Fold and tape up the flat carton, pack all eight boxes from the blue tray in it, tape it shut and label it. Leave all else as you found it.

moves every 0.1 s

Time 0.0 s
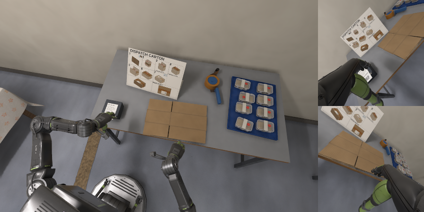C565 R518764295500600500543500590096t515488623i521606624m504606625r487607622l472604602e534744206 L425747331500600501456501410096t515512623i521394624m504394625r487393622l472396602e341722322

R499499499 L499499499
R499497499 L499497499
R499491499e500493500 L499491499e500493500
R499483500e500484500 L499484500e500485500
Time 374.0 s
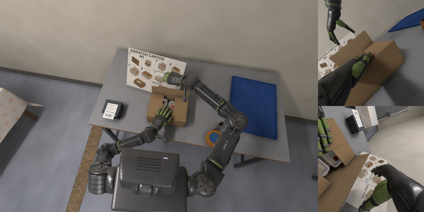C565 R521738403512582556402500521096t515488623i521606624m504606625r487607622l472605602e588695316 L507781349520593530459536416030t555396574i527357598m504346601r482355597l461378586e416770293

Li499506506l500500499
R499503499 Lr501509509
R499513498 Li499503503l499499499
R499520495 Li499502502m502511511r501509509
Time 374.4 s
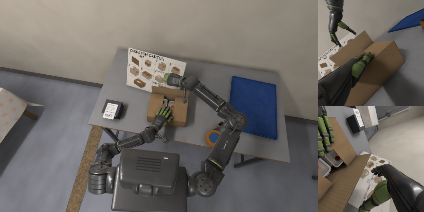C565 R521742402512582556402500521096t515488623i521606624m504606625r487607622l472605602e589696316 L507781349520593531459536416029t555396574i527357598m504346601r482355597l460377585e416770293

R498519489499500500500
R496514484
R495512479497500500500
R494510477495500501500
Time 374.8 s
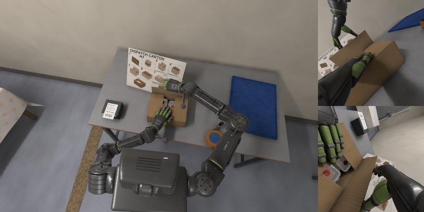C565 R520748395512583554402500521096t515488623i520606624m504606625r487607622l472605602e591698314 L507781349520593531459536416030t555396574i527357597m504346601r482355597l460377585e416770293

R494512477492500502500e503500498
R495515479488500502500 Lm502512512
R496517482484500502500 L498510496i499502502
R496519486482500502500t503501501i503500501
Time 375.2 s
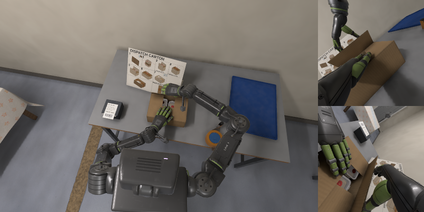C565 R518753387508592538402500522096t512487622i519606624m504606625r487607622l472605602e592699314 L507781349520593531459536416030t555396574i527357597m504346601r482355597l460377585e416769293

R497520489482500503500t504502501i503499501 Lr501510509
R497521491482499503500t505502501i504499501
R498523493482499503500
R498523495483499503500t505503501i504498501 Lm502513512r501509510
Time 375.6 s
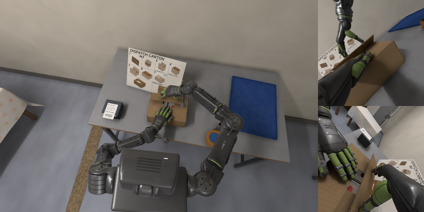C565 R517761383502599513402500521096t516486622i522607624m504606625r487607622l472605602e588704317 L507781349520593531459536416030t555396574i527357597m504346601r482355597l460377585e416769293

R499520497485500502500
R499516499489500502500 Lr501511511
R499509499t501504502i500498501 Lr501510510
Rt500504501 Lm502513512
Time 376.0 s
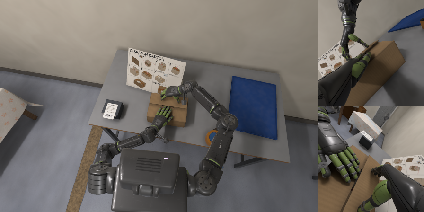C565 R517765383499600501402499521096t517487623i523606624m504606625r487607622l472605602e584709319 L507781349520593531459536416029t555396574i526357597m504347602r482355598l460377585e416769293

Rt499504501i499499500m500501500 Lm502513512
Rt499504501i499499500 Lm502513513
Ri498499500 Li500501501
Rt499503501
Rt498503501
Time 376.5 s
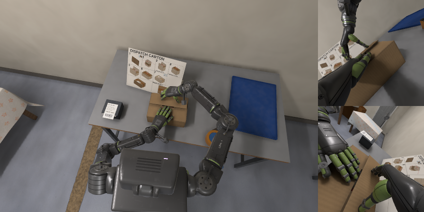C565 R517765383499600501402499522096t517488623i521605624m503606625r487607622l472605602e584709319 L507781349520593531459536416029t555396574i527357597m504346602r482355598l460377585e416769293

R499505499499499499500i499499500m501501501
Rm501502501
Rt498503501i499499500
Ri500500501
R499505498t497503500i500501500
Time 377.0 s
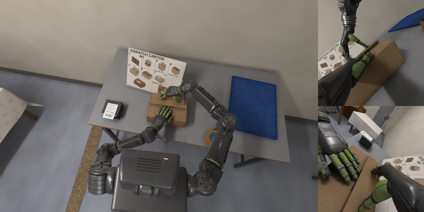C565 R517765383499600501402499522096t516488623i521604624m504606625r487607622l472605602e584709319 L507781349520593531459536416029t555396574i527357597m504346602r482355598l460377585e416769293

Lr501509509
Rt497502500
R499500500t498499499
R500489504t498496499e494491504 Li500500501
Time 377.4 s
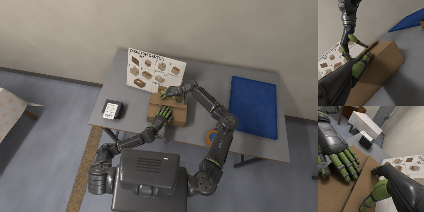C565 R517764383499600501402499521096t514489622i521605624m504606625r487607622l472605602e584709319 L507781349520593531459537416029t555396574i527357597m504346602r482355598l460377585e416769293

R501478507t499494498i500501500m501502500e493485505 L498508496
R503475509t499496498 L498503497
R505476510t501500500i501500500m500499499 L499496497495500502500i499503503
R506477512t502503502 L499486498497500502500i500501500
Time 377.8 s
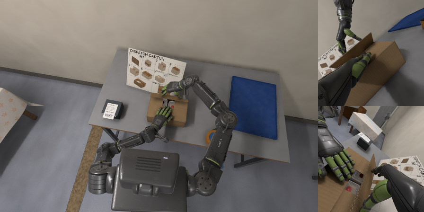C565 R518755387500600500402500521096t513484620i521606624m505608625r487607622l472605602e581704321 L507779349519593530459535416028t555396574i527358599m505349605r483358601l460377585e417769294

R508480513m499499500 L497477499498501501500i500499498m501511510
R509482513 L494469501499501501500m500506504r500501500
R509482512 L490466502500501501500m499502501r499494494
R509483511 L484463503500503502500m498499499r499492492e492482519
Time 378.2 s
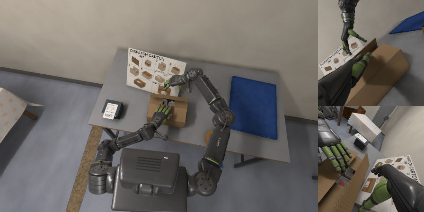C565 R522747393500600500402500521096t515487623i521606624m504607625r487607622l472605602e577701323 L505767349519594529458535416024t555396574i527357597m506358612r483362604l460377585e418766300

R509484511 L478461503499505503500m498497497e487477521
R509484511 L475457503498506503500m499492493r500497497e485475521
R508486508 L477462501498505503500m499492492e487478518
R504491503 L487479499m500493493
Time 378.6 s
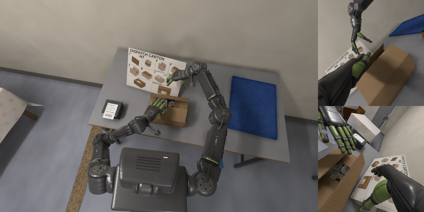C565 R527741398500600500402500521096t515487623i521606624m504607625r487607622l472605602e572698324 L495751350517595526450531419028t555396574i527357597m504350606r482355598l460377585e412756308

L496494499
hold
hold
hold
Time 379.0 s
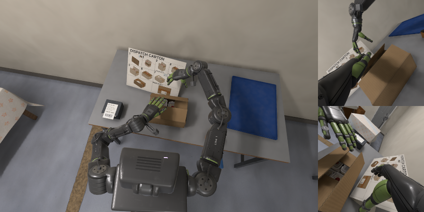C565 R527740398500600500402500521096t515487623i521606624m504607625r487607622l472605602e572698325 L494749351516595526449531419029t555396574i527357597m505347602r483355598l460377585e412755309

hold
L500500499
R499499499
hold
L500499499
hold
R500498498 L500498499
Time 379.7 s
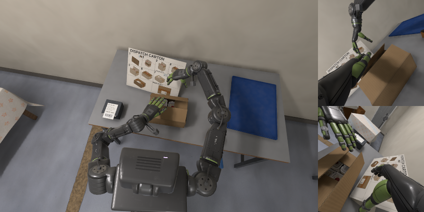C565 R527741398500600500402500521096t515487623i521606624m504607625r487607622l472605602e571698325 L494750351516595526449531419029t555396574i527357597m505347602r483355598l460377585e412755309

R502486496500502500500 L496484500501499500500
R504471494501504501500 L489467501501498499500
R510470489504509502500 L479467501502496499500
R517481483505515503500 L470478502502494500500
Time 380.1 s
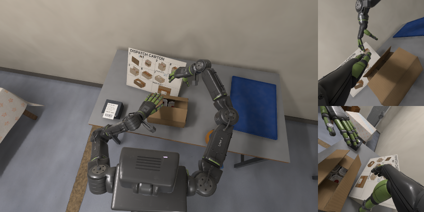C565 R530731396499600504405497531096t515487623i521606624m504607625r487607622l472605602e579694321 L488739352516594529453533418029t555396574i527357597m505347602r483355598l460377585e411751312

R521488479506518505500e552494469 L465485503502493500500
R524490475507521506500 L458486504503492499500
R528491471508525507500 L449487506504490499500
R530492467509528508500 L443486506504489499500
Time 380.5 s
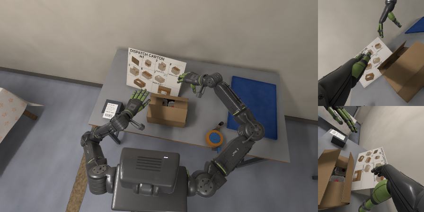C565 R542728385493598517422484560096t515487623i521606624m504607625r487607622l472605602e602692304 L468733355513593535465538414029t555396574i527357597m505347602r483355598l460377585e398749307

R530492465509529508500 L442485506504489499500
R529492465509528508500 L442485506505489499500
R528492467509528508500 L443486507505489499500
R529493468509529508500 L443486507504488499500
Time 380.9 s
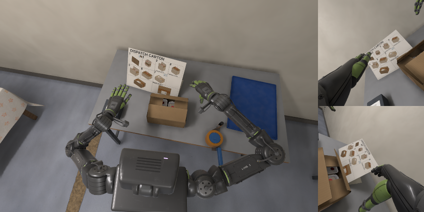C565 R555724371493594535456466583096t515487623i521606624m504607625r487607622l472605602e618693280 L443727358509590543480544412029t555396574i527357597m505347602r483355598l460377585e382745295

R529493468509529507500 L442485507504488499500
R530493468509529507500 L442485507504489499500
R530492469509529508500 L443486507504489499500
R522493477507522506500 L458489505503491500500
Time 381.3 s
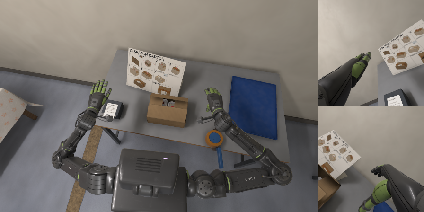C565 R568721358500587549498451587096t515487623i521606624m504607625r487607622l472605602e623699261 L418721362503587549496549413029t555396574i527357597m505347602r483355598l460377585e370740281

R510497490 L482494502502496500500
R503500499 L497499501
hold
hold
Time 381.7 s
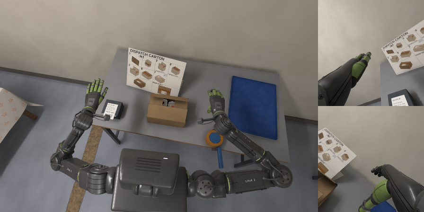C565 R569721357501587550502450587096t515487623i521606624m504607625r487607622l472605602e624700259 L416720362502587550497550413029t555396574i527357597m505347602r483355598l460377585e369739278

hold
hold
L500498498
hold
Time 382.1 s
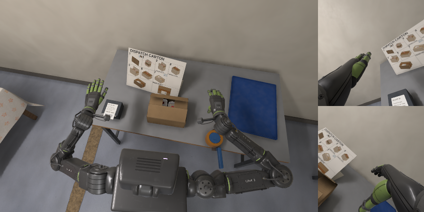C565 R569721357502587550502450587096t515487623i521606624m504607625r487607622l472605602e624700259 L416720362502587550497550414029t555396574i527357597m505347602r483355598l460377585e369739279

L500499498
hold
hold
Rt501501500
Rt521514503i501508497m500504500r500501500
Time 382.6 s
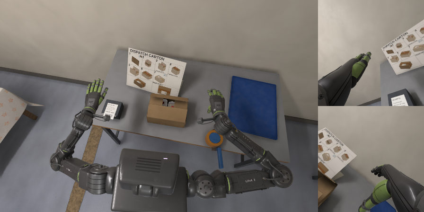C565 R569721357502587550502450587096t516488623i521606624m504607625r487607622l472605602e624700259 L416720362502587550497550413029t555396574i527357597m505347602r483355598l460377585e369739278

Rt551542496i502518491m500515497r499509497l498502499
Rt558571477i504530480m500528491r498516493l495506496
Rt533587458i504529476m501532486r496529483l492512490
Rt494576457i503520482m501530481l491513488
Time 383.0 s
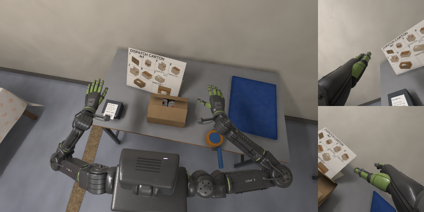C565 R569721357502587550502450587052t581571593i525636605m504640614r484631610l466612597e624700259 L416720362502587550497550413029t555396574i527357597m505347602r483355598l460377585e369739278

Rm500516488r497519484l493513487
Rt484518490i501503496m500507493l495511488
Rt494505497i500493504m500496502r499504496l498505494
Rt500499501i498471512m500477513r501489508l500497502
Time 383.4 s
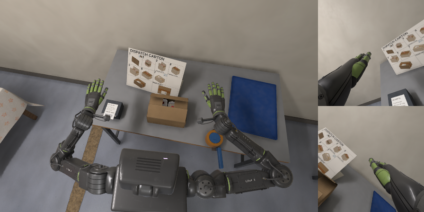C565 R569721357502587550502450587026t560600576i526635606m504647607r482643599l461623586e624700259 L416720362502587550497550413029t555396574i527357597m505347602r483355598l460377585e369739278

Rt503497502i497451507m500453513r503464516l503479513
Rt503496503i498455498m500444502r503449508l506460511
Rt503496502i499474493m500462495r503452497l506459502
Rt502498500r502472493l504469493
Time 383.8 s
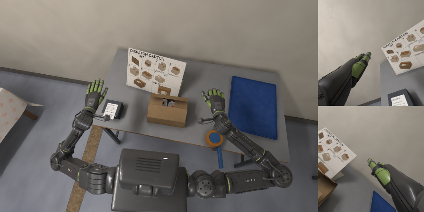C565 R569721357502587550502450587000t563596579i523584607m504589614r486585609l467579596e624700259 L416720362502587550497550413029t555396574i527357597m505347602r483355598l460377585e369739278

Rt502499500i500495497m500494497r501488496
Ri500497498r500496498l500494497
Rl500498499 B499499500
B496494499
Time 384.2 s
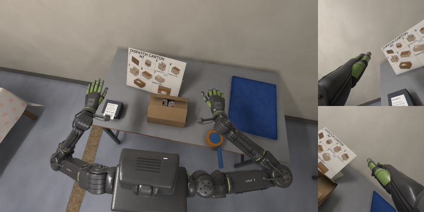C565 R569721357502587550502450587000t565596579i523581605m504585611r487578606l468569591e624700259 L416720362502587550497550413029t555396574i527357597m505347602r483355598l460377585e369739278

B491484497
B485472494
B480462492
L507496497 B475455491
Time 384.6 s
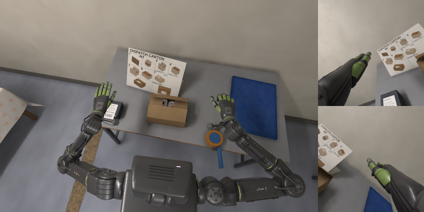C565 R584721348503587550504450587000t565596579i523581605m504585611r487578605l468569591e635700249 L431720355503587550496550414029t555396574i527357597m505347602r483355598l460377585e380739274

B472449490
B470446489
B469445489
B469446489
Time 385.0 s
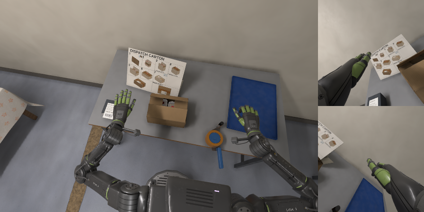C565 R611721331504587550506450586000t565596579i523581605m504585611r487578605l468569591e657700232 L458720343504587550493550414029t555396574i527357597m505347602r483355598l460377585e404739264

B471448490
B475454491
B479461492
B484470494
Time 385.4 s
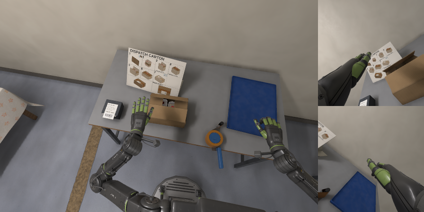C565 R633721316505587550509450586000t565596579i523581605m504585611r487578605l468569591e677700215 L480720332505586550490550414029t555396574i527357597m505347602r483355598l460377585e424739254

B490481496
B495492498
hold
hold
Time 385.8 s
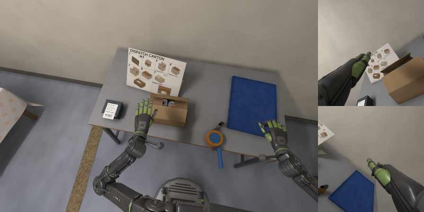C565 R635720313506587550509450586000t565596579i523581605m504585611r487578605l468569591e682700211 L483720331506587550490550414029t555396574i527357597m505347602r483355598l460377585e429739251

hold
hold
hold
hold
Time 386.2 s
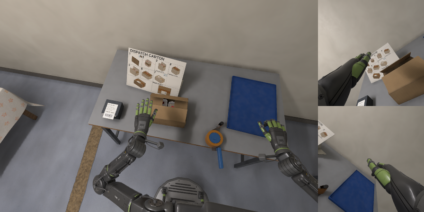C565 R636721313506587550509450586000t565596579i523581605m504585611r487578605l468569591e681700211 L483720331506587550490550414029t555396574i527357597m505347602r483355598l460377585e429739252

hold
hold
R489499493490489497500
R480498486481478494500
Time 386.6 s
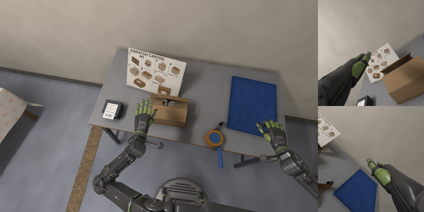C565 R632721311503591541498459591000t565596579i523581605m504585611r487578605l468569591e681700211 L483720331506587550490550414029t555396574i527357597m505347602r483355598l460377585e429739252

R475497483478473492500
R474498483478472492500
R472498483478472493500
R472499483477472493500
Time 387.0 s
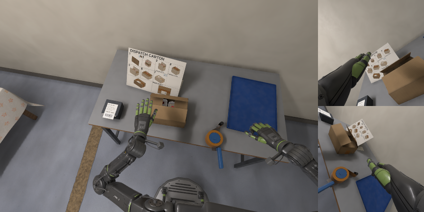C565 R621721303504599510457492590000t565596579i523581605m504585611r487578605l468569591e680695220 L483720331506587550490550414029t555396574i527357597m505347602r483355598l460377585e429739252

R472505482477472493500
R472510483477473492500e487483539
R474517485477476487500e480480546
R475523486477479482500
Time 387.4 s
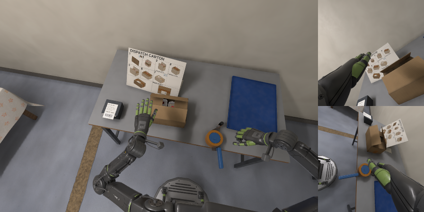C565 R610727295522595480429530563000t565596579i523581605m504585611r487578605l468569591e674687238 L483720331506587550490550414029t555396574i527357597m505347602r483355598l460377585e429739252

R475531485477481480500
R475538485477482480500
R475541484478481480500
R475541483478481480500
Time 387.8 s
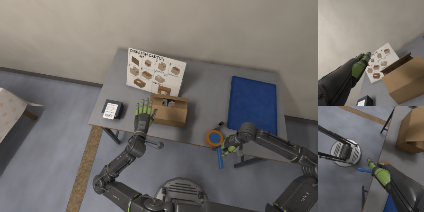C565 R601742289557573461431568525000t565596579i523581605m504585611r487578605l468569591e658685262 L483720331506587550490550414029t555396574i527357597m505347602r483355598l460377585e429739252

R475542483478481480500e442513550
R476544483479481480500
R479546484481483482500
R484549486484486485500
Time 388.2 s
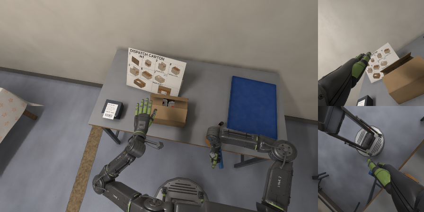C565 R592761282584539462452587484000t565596579i523581605m504585611r487578605l468569591e633694281 L483720331506587550490550414029t555396574i527357597m505347602r483355598l460377585e429739252

R491553491491492492500
R497556496e479536506
R501559498e485535502
R501557499501500501500e486533500
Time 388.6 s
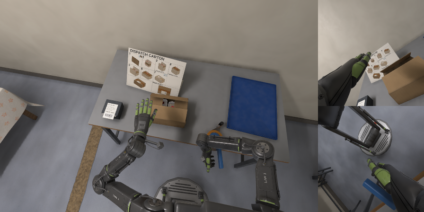C565 R590786281587533464458588478000t565596579i523581605m504585611r487578605l468569591e622711285 L483720331506587550490550414029t555396574i527357597m505347602r483355598l460377585e429739251

R501536498
hold
hold
hold
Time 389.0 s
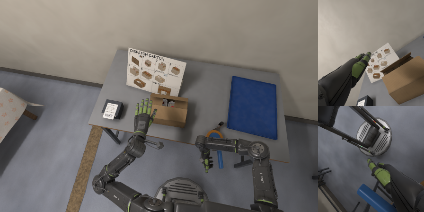C565 R590792281587534464457588478000t565596579i523581605m504585611r487578605l468569591e620716285 L483720331506587550490550414029t555396574i527357597m505347602r483355598l460377585e429739252

R501499500
hold
R508501500
R522503501
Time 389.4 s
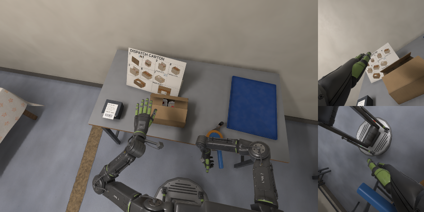C565 R593792281587534464457588478000t565596579i523581605m504585611r487578605l468569591e621716285 L483720331506587550490550414029t555396574i527357597m505347602r483355598l460377585e429739252

R532503500
R532501500
R525498501500500500500
R517494503
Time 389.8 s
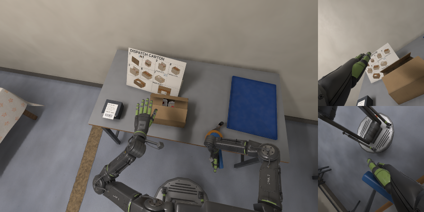C565 R605793282587534464457588478000t565596579i523581605m504585611r487578605l468569591e630715282 L483720331506587550490550414029t555396574i527357597m505347602r483355598l460377585e429739252

R510491505
R505489507
R503490506
hold
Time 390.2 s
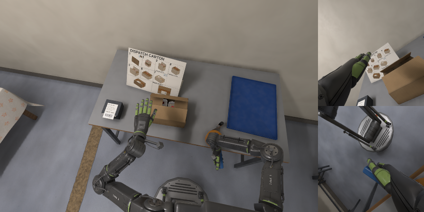C565 R607789285587534464457588478000t565596579i523581605m504585611r487578605l468569591e632712282 L483720331506587550490550414029t555396574i527357597m505347602r483355598l460377585e429739251

hold
R501499499m501485492r501486492l502489493
Rl500499500
Rm500487492r501487492
